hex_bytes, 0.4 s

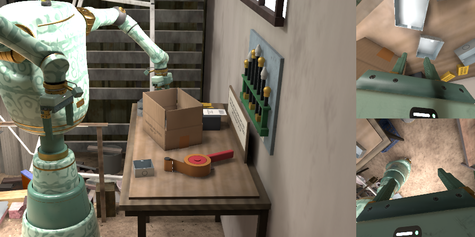R -349 554 1244, 2 100 0, -28 0 -96, 110. L -55 772 2151, 13 99 -9, 62 -1 78, 44. Base. Camera 1693, 1 38 92, 100 -2 0

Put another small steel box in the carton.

80080080080080080000086B86589C81379B7AB992800800800
